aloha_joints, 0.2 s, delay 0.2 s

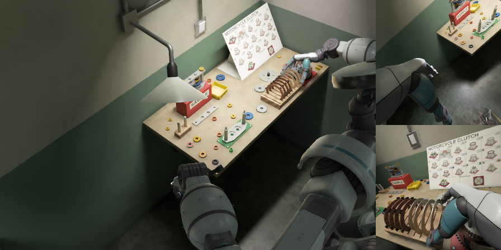R joints 32 75 -25 78 138 -46 -24, 644 -571 65, 1 71 -71, 100 0 1, 71, tips 21 -5 154, 21 119 155, 9 54 84. L joints 69 105 -53 134 84 -58 26, 443 450 234, -25 4 -97, -95 17 25, 119, tips 22 14 152, 30 -130 154, 6 -130 154. Torso joints 477. Base. Camera -99 938 1428, 50 -46 -73, -73 -69 -6
[1.209, 1.838, -0.925, 2.342, 1.462, -1.006, 0.446, 1.00, 0.022, 0.014, 0.152, 0.030, -0.130, 0.154, 0.006, -0.130, 0.154, 0.567, 1.311, -0.444, 1.367, 2.410, -0.797, -0.416, 0.60, 0.021, -0.005, 0.154, 0.021, 0.119, 0.155, 0.009, 0.054, 0.084, 0.477, 0.000, 0.000, 0.000]

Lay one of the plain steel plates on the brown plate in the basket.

[1.208, 1.838, -0.926, 2.342, 1.462, -1.006, 0.446, 1.00, 0.022, 0.014, 0.152, 0.030, -0.130, 0.154, 0.006, -0.130, 0.154, 0.558, 1.374, -0.420, 1.420, 2.412, -0.794, -0.368, 0.47, 0.021, -0.001, 0.154, 0.022, 0.116, 0.156, 0.009, 0.054, 0.083, 0.477, 0.000, 0.000, 0.000]
